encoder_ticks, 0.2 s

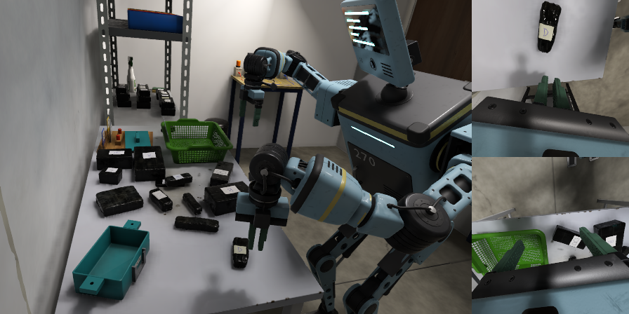R joints 27 108 17 121 -69 90 -146, 384 -416 976, 0 0 -100, 0 100 0, 110. L joints 109 18 -63 66 69 -106 105, 636 148 868, 0 0 -100, -89 46 0, 11. Torso joints 332. Base. Camera 963 626 1343, -42 -81 -41, -90 42 11
2357,3275,2240,3423,1264,3077,391,110,3292,2252,1332,2800,2834,847,3241,11,332,0,0,2048

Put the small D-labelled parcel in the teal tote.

2358,3274,2239,3423,1264,3078,391,110,3289,2229,1332,2798,2827,848,3265,51,332,0,0,2048
